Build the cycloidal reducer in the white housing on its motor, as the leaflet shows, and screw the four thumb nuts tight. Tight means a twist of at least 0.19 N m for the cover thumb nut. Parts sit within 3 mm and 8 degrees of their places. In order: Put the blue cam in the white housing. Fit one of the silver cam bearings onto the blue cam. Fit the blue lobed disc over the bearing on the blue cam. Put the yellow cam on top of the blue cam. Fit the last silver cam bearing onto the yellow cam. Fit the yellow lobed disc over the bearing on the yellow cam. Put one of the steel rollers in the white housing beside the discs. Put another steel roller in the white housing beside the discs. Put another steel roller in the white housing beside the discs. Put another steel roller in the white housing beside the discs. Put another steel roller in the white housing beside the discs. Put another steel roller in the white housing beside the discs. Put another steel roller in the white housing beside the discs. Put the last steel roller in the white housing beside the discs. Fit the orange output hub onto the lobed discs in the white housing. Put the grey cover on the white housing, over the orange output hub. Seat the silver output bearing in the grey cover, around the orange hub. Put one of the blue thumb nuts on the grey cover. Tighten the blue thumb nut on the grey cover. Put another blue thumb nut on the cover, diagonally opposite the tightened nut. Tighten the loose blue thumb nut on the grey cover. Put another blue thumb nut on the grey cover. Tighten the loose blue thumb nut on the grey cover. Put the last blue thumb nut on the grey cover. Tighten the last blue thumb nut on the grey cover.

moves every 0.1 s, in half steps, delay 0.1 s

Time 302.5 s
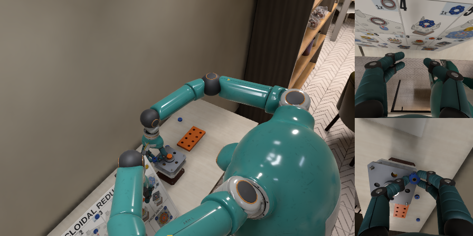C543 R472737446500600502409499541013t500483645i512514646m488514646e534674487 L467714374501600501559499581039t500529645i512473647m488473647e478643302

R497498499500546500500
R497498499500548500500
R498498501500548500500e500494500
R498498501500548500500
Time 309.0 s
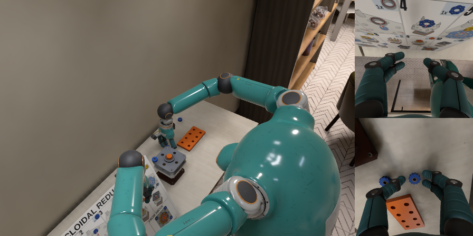C543 R485764485499600502438498578033t500474645i512525646m488525647e554689508 L467714374501600501559499581039t500529645i512473647m488473647e478643302

Rt500505500
Rt500505500i500496500m500495500
Rt500505500i500496500m500495500
Rt500505500i500496500m500495500
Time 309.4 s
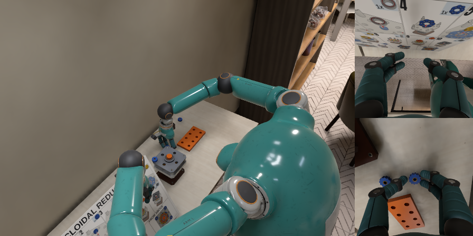C543 R485764485499600502438498578023t500479645i512520646m488519647e554689508 L467714374501600501559499581039t500529645i512473647m488473647e478643302

Rt500505500i500496500m500495500
Rt500505500i500496500m500495500
Rt500499500i500496501m500500499
Rt500503499i500499500m500498499
Rt500506497i500498498m500495498
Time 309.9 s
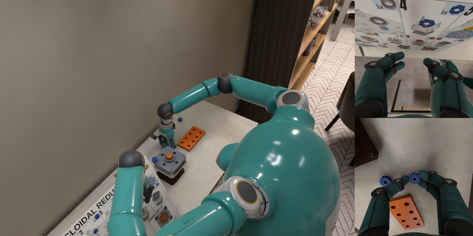C543 R485764485499600502438498578018t500481646i512517647m488517647e554689508 L467714374501600501559499581039t500529645i512473647m488473647e478643302

Rt500508497i500497498m500494498
R500498500
R500484500i500496499
R500466500501498502500
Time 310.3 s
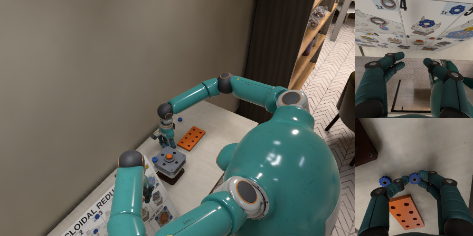C543 R485764486499600502438498578017t500482645i512517646m488516646e554688509 L467714374501600501559499581039t500529645i512473647m488473647e478643302

R500446500501490502500
R502434499500478500500
R502428499500458500500e502454508
R502430496499440498500e501454506
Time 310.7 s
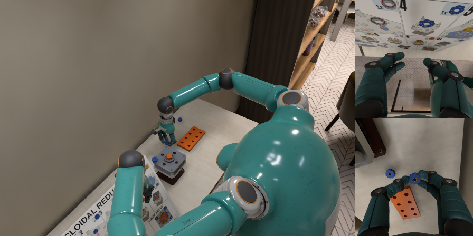C543 R485751485498600502429497570017t500482645i512517646m488516646e555681511 L467714374501600501559499581039t500529645i512473647m488473647e478643302

R504430491499432498500e500458504
R511436482502430499500
R516440472502432499500
R523452459500432500500
